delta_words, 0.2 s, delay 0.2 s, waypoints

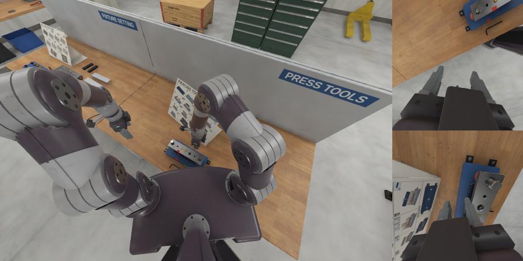R 7 733 331, -1 100 0, -21 0 -98, 34. L -331 552 323, 0 100 1, 36 1 -93, 66. Base. Camera 866, 0 86 50, 100 0 0

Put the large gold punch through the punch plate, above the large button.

R right 120 away 30 ccw 1 L right 1 tipaway 0 B500499501
